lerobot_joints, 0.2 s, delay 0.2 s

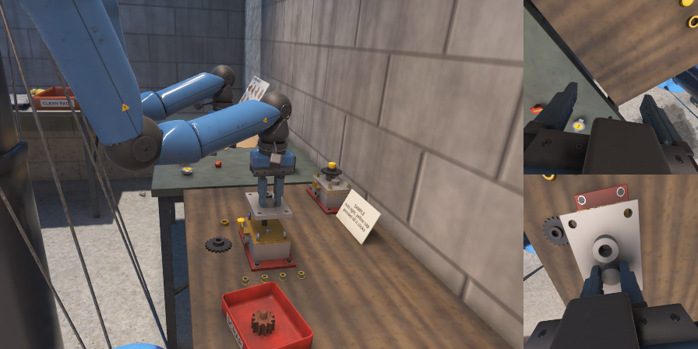R joints -27 12 89 0 -102 -63, 466 -16 146, 0 0 -100, 100 1 0, 27. L joints 23 -1 111 0 -109 -67, 395 347 171, 0 0 -100, -70 -71 0, 94. Torso joints 823. Base. Camera 257 -781 517, 22 91 -36, 97 -22 4
{"right_j1.pos": -27.4, "right_j2.pos": 12.5, "right_j3.pos": 89.3, "right_j4.pos": -0.2, "right_j5.pos": -101.6, "right_j6.pos": -63.1, "right_grip.pos": 29, "left_j1.pos": 22.8, "left_j2.pos": -1.3, "left_j3.pos": 110.7, "left_j4.pos": 0.1, "left_j5.pos": -109.2, "left_j6.pos": -67.4, "left_grip.pos": 100, "t1.pos": 823.0, "forward.pos": 0.0, "left.pos": 0.0, "turn_left.pos": 0.0}

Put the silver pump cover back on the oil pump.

{"right_j1.pos": -27.4, "right_j2.pos": 12.3, "right_j3.pos": 88.0, "right_j4.pos": -0.1, "right_j5.pos": -100.1, "right_j6.pos": -63.2, "right_grip.pos": 0, "left_j1.pos": 22.8, "left_j2.pos": -1.4, "left_j3.pos": 110.8, "left_j4.pos": 0.1, "left_j5.pos": -109.2, "left_j6.pos": -67.4, "left_grip.pos": 100, "t1.pos": 823.2, "forward.pos": 0.0, "left.pos": 0.2, "turn_left.pos": 0.0}
